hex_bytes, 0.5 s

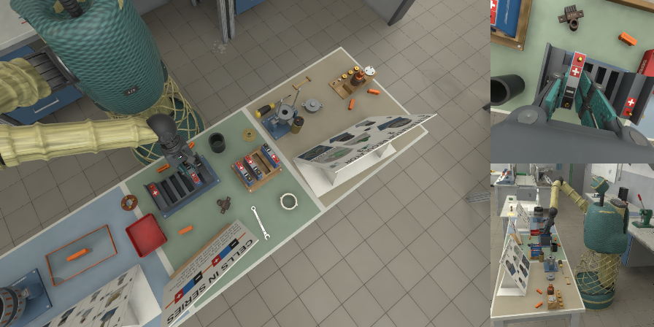R -199 826 238, 15 96 -24, -82 -1 -57, 22. Base. Camera 960, 1 95 30, 100 -1 0

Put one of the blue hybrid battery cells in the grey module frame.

78E7FF86C8048BA7FFFFF800800800
